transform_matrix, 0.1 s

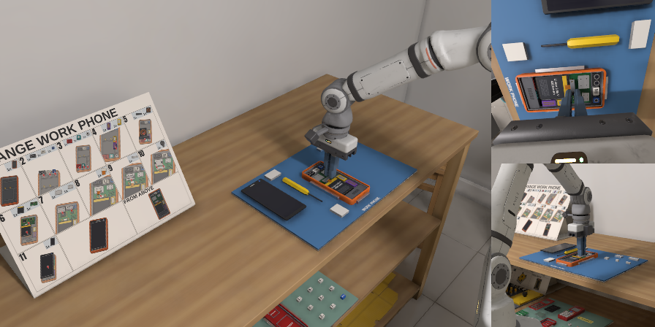R 589 -49 36, -1 1 -100, 96 -29 -1, 5. Camera 306 948 775, 39 -72 -58, -88 -47 0
matrix: 0.292 0.956 -0.006 0.589 0.956 -0.292 0.005 -0.049 0.003 -0.008 -1.000 0.036; gripper: 0.005

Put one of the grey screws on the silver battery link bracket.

matrix: 0.292 0.956 -0.006 0.588 0.956 -0.292 0.005 -0.049 0.003 -0.007 -1.000 0.034; gripper: 0.006
